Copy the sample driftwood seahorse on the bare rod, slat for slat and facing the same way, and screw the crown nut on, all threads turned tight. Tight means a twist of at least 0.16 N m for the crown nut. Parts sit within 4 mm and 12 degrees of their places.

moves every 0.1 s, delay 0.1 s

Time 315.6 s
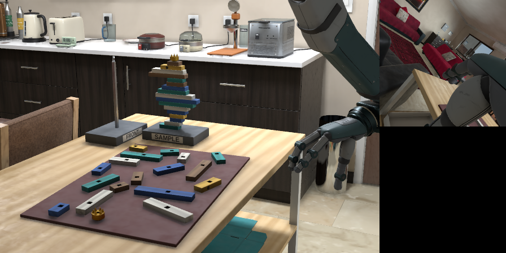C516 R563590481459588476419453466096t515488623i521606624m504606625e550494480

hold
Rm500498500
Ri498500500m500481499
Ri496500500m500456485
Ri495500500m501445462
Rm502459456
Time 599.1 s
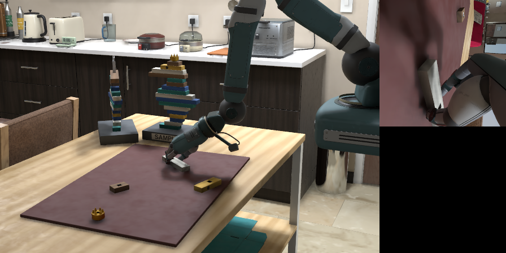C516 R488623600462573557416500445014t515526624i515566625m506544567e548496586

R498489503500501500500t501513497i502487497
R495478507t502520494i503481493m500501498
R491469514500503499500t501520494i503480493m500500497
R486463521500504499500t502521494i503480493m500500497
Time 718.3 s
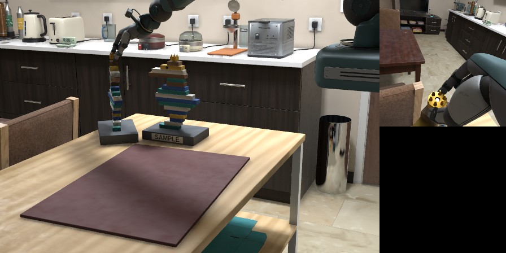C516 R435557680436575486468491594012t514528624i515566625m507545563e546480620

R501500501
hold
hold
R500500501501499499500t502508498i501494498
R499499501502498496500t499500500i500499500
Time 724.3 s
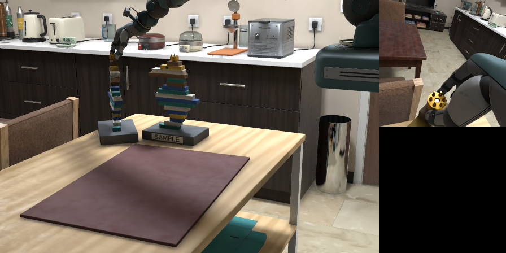C516 R434556680454588485454491588015t515524624i515566626m506543574e544483620

R501500500499502502500t500509498i501491497
R502502500495510515500t500509498m500500497
R504503500490517526500i501491497m500500497
R505502499492512520500t501511498i501490498m500500497
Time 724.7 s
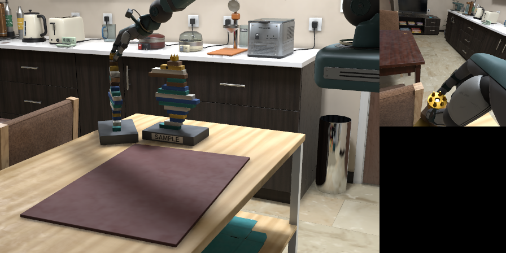C516 R435557680436575486468491594013t514526624i515564625m506544570e545480620

R502501500t502511498i501489497m500500497
Rt503511497i502487496m500500497
Rt503512497m500500497
Rt502509498i501490497
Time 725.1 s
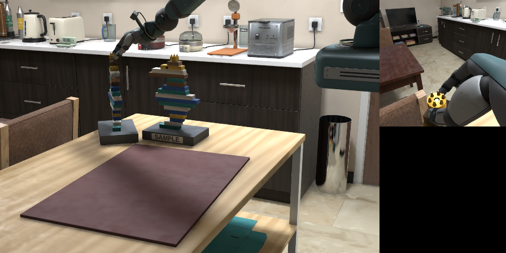C516 R435557680430570486472491596012t515526624i516564625m506544566e546480620

Rt500503500i500497500m500500501
Rt500499500i500501500m500500502
Rt500497500i500503500
Rt500495500i500505500
Rt501489500i500512500m500500502
Rt501493500i500510500m500499504
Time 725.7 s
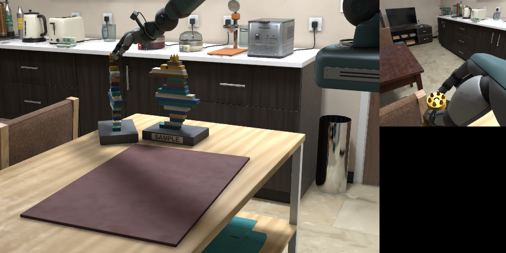C516 R435557680430571486472491596022t514521624i515571626m506544568e546480620

Ri500506500m500500505
Rm500500504
Rm500501503
R500499500501499498500m500500502
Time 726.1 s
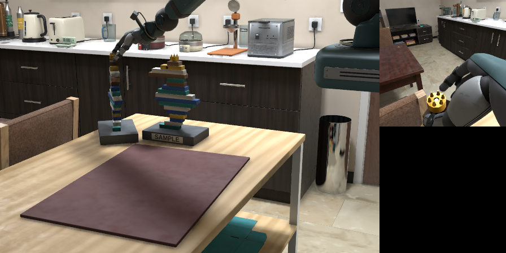C516 R435557680430571486472491596029t515516624i515577626m506543573e546480620

R497496500505493487500
R495492500509485476500
R495490500513479472500
R496489500515476474500
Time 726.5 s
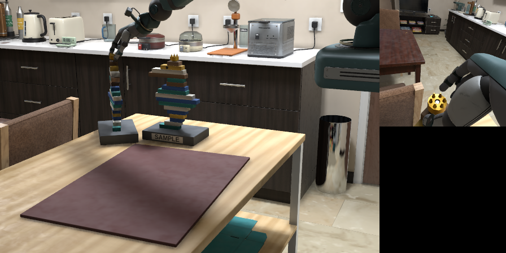C516 R434555680452586485456491589029t515516624i515577626m506543574e545481620

R496489499516474477500
R496490497517473480500
R496491496519472483500
R497491496521471486500
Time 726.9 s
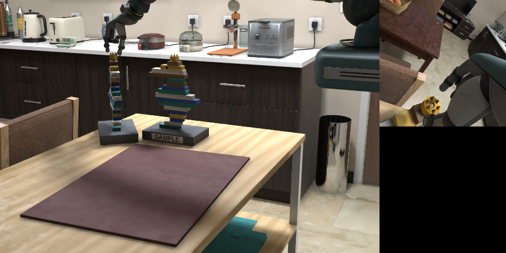C516 R434551680487599498422491562029t515516624i515577626m506543574e541493620

R498491496522471488500
R499492496521473490500
R500495497513484494500
R500499499504494498500
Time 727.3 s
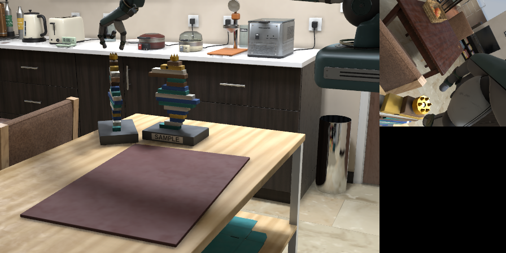C516 R434548680499596527403493522029t515516624i515577626m506543574e540494619

R500500500
R500501500500500500500
hold
hold
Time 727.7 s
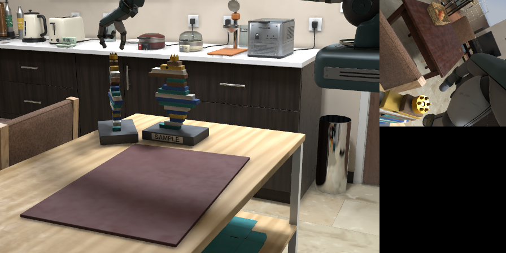C516 R434548680499596528402493521029t515516624i515577626m506543574e540494619

Rt500497501i501504501m500500504
Rt500489501i503514501m499502520
Rt500480501i505519501m498522542
Rt501479499i506523497m500555544
Rt500482497i506515497m501554528
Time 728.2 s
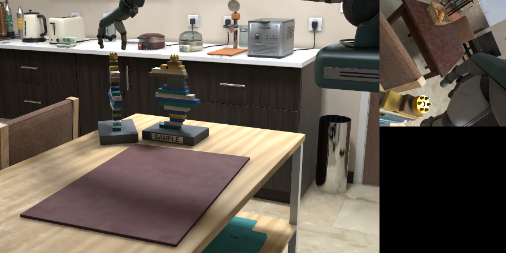C516 R434548680499596527402493521058t515501626i519595627m505553608e540494619

Rm502539509
Rm501518500
hold
Rt500504501i500499500m500499499
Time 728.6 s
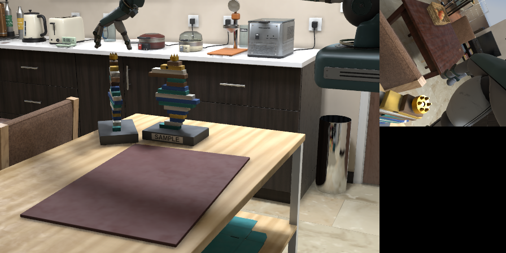C516 R434548680499596527402493521096t515488623i524603625m506602626e540494619

R500501500t500517502i500489500m500488500
R500504500m500488500
R500506499t500513500i500493499m500488500
R500506499t500510499i500492499m500488500
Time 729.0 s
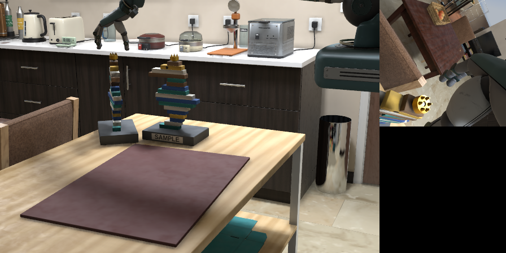C516 R434549680499596527402493521078t515501625i523593626m506595625e540494619

R500505500t500511500i500489500m500488500
R500506500t500513500i500488500m500488500
R500506500i500488500m500489500
R500506499t500504500i500498500m500498500
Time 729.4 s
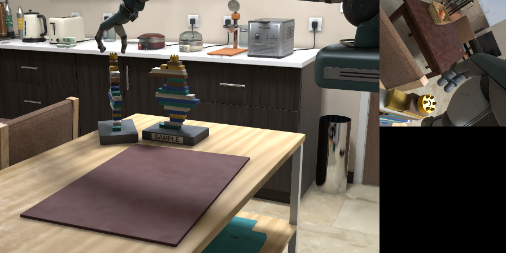C516 R434552680499596527402493521048t515516625i523580626m506579625e540495619

R500506499t500498500i500499500m500499500
R500505500t500503500i500497500m500497500
R500505500t501513498i500491499m500491498
R500506500t500501500i500499500m500499500
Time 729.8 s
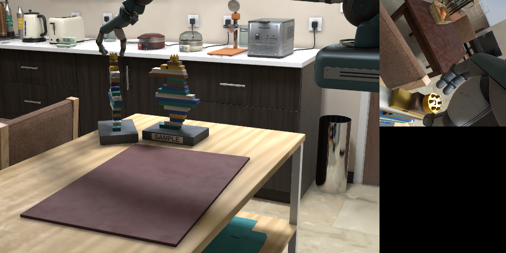C516 R434554679499596527402493521041t515519624i523575626m506575625e540495619

R500506499t500498500i501500500m500501500
R500506500i500502500
R500504500
R500502500
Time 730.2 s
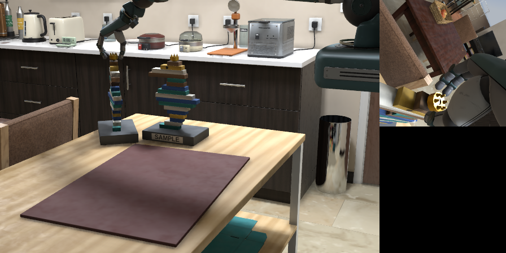C516 R434556679499596527402493521038t515520624i524574625m506574625e539496619

hold
hold
Rt500505500i500496500m500496500
R500500499
Rt500505500i500496500m500496500
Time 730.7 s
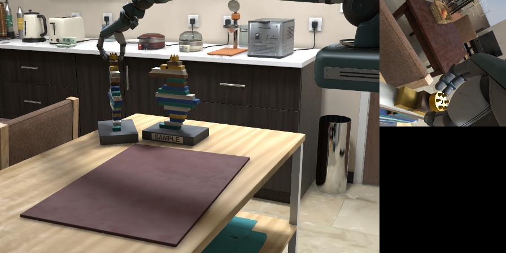C516 R434557679499596527402493521033t515523624i523571625m506571625e539496619

Rt500504500i500496500m500496500
Rt500504500i500496500m500496500
Rt500501500i500496500m500496500
Rt500498500i500496500m500496500
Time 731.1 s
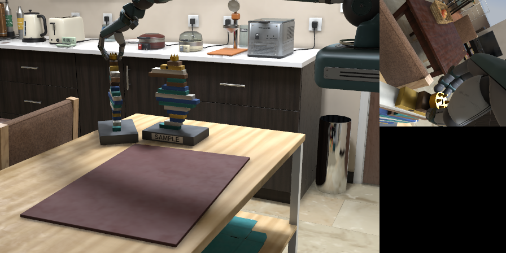C516 R434557679499596527402493521025t515526624i523566625m506567625e539496618

R500500500499501500500i500496500m500496500
R500499502492509502500t500499500i500496500m500501500
R500499503486517505500t500501500i500501500m500499500
R501499504484520507500t501511498i499496499m500495498
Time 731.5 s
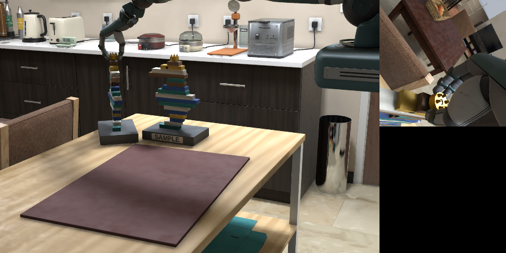C516 R434557679498599517406493534025t515524624i524563625m506566625e539500619

R502499504484521508500t502522494i499491497m500489496
R502500503485521509500t502524492i499489496m500488495
R502499503485521510500
R503499503486521512500t504524491i498490496m499486494
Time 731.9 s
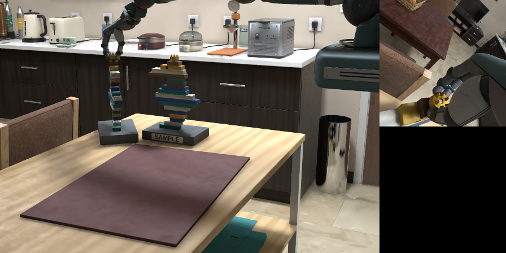C516 R434557679487599495423493563020t513528624i524561625m507565625e540498620

R503500503488520512500t505525491i498490496m498485494
R503500502492512508500t506525491
Rt507525491
hold
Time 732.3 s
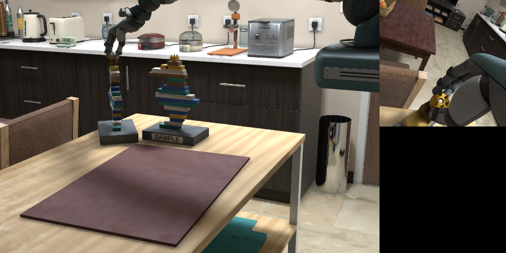C516 R434557679474596487437493577019t512529623i524561624m506566625e542491620

hold
Rt504513496i499495498m500492497
Rt499500500i499500500m500499500
Rt500498500i500502500m500502500
Rt500496500i500504500m500504500
R501500501500500500500t501493500i500509500m500507500
Rt502493500i500510500
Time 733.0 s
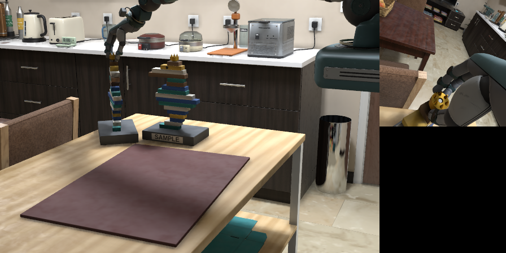C516 R434557679474596487437493578025t512526624i525564625m506568625e542491620

Rt503496501i499508501m500503500
Ri499503501
R499499500504494496500
R498499499511483489500i500499500
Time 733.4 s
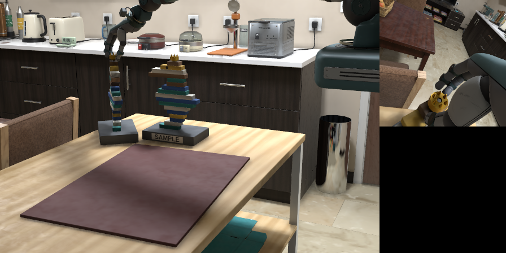C516 R434556680475596488436493577039t514520624i524574626m506574625e542492621

R497500497517474485500
R497501496519472486500
R498500496520472488500
R500500496522472490500
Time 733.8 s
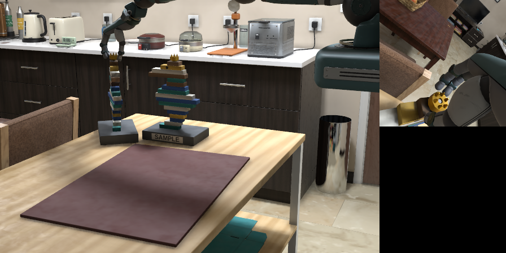C516 R434557679494600504414492551038t515520625i524573626m506574625e540501620

R500501496518478493500
R500500497509490497500
R500500499
R500500500500500500500
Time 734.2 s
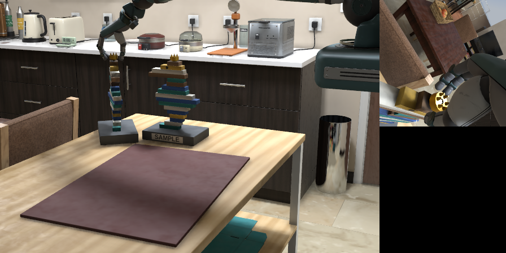C516 R434557679499596528402493521038t515520625i524573626m506574625e539496618

hold
Rt500506500i500494500m500495500
hold
Rt500506500i500494500m500495500
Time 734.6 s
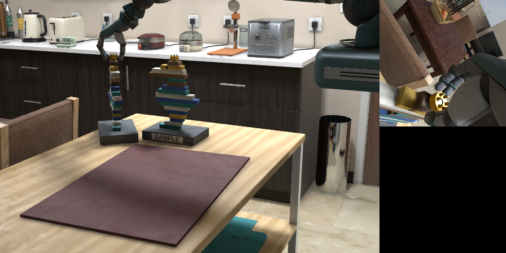C516 R434557679499596527402493521033t515523625i524570626m506571625e539496618

Rt500505500i500494500m500495500
Rt501500500i500494500m500495500
Rt500499500i500494500m500495500
Rt501507498i499497499m500498499
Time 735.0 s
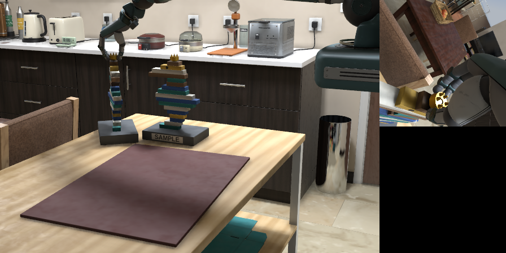C516 R434557679499596527402493521025t515525625i524565626m506566626e539496618

Rt502519495i498493497m500494497
Rt503529490i498488495m500490495
Rt503529490i498486495m500488495
Ri498485495m500487495
hold
Rm499488495
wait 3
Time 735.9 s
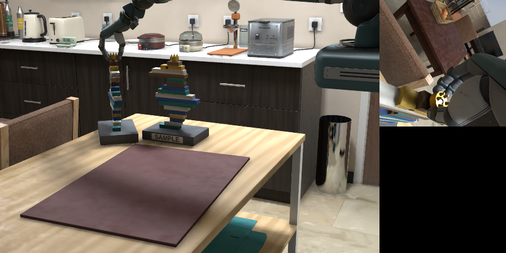C516 R434557679499596527402493521021t514528624i524564625m506565625e539496618

R500499501496505501500
R500499502489513504500
R500498503485519506500
R500498503483521507500t506528489
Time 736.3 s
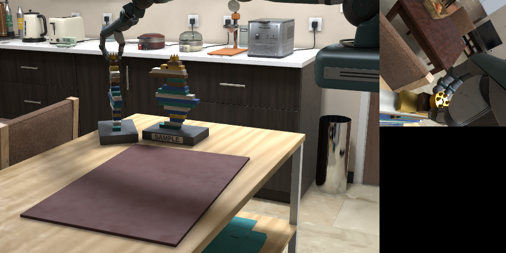C516 R434557679498599514408493538020t511528624i524563625m506565625e539500620

R501498504484522509500
R502498504485522510500t510529490i498488496
R503499504486522511500
R503499505487521513500t507527490m500486494
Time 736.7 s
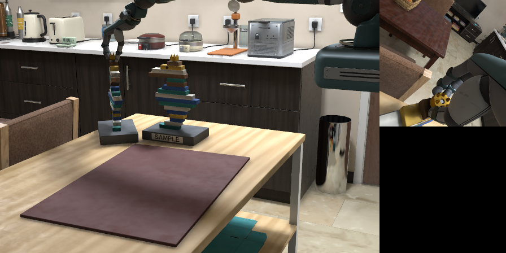C516 R433557679485599493426493567018t513530624i524560625m506566625e540497620

R503500504490516511500
R503500503495508505500
hold
hold
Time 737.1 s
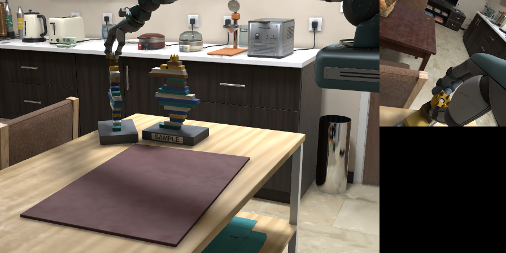C516 R433557679474596487437493577018t512530624i525560625m507567625e542491620

Rt507520493i498493497m499488495
Rt502507498i499498499m499496499
Rt500499500i500501500m500501500
Rt500497500i500503500m500503500
Rt500496500i500505500m500505500
Rt502492500i500511500m500508500
Rt503492500i500512500m500504500
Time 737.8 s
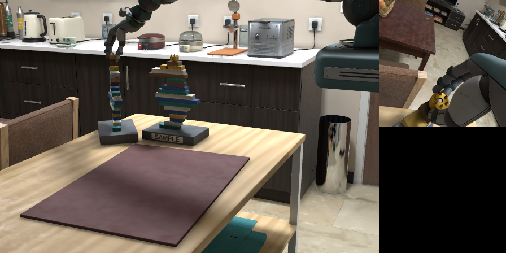C516 R434557680474596487437493577026t512526624i525564625m507570625e542491620

Rt503496500i499508500m499501500
R500500500501498499500i499502500
R498499499507489493500i499498500
R497500498514478487500
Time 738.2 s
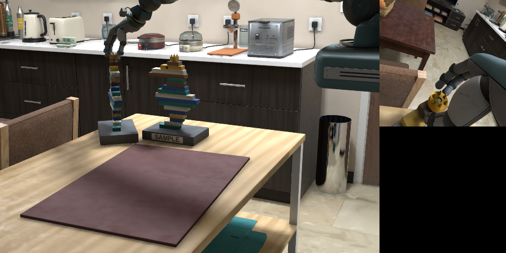C516 R434557680475596488436493577039t515520624i524575625m506574625e542491621

R497500497518473485500
R498501496520472487500
R499501495521472489500
R500500496521474491500
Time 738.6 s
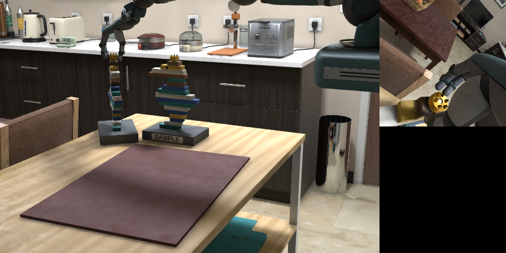C516 R434557679497599512409492541038t515520624i524573625m506574625e539500619

R500500497514484495500
hold
hold
R500500500500500500500
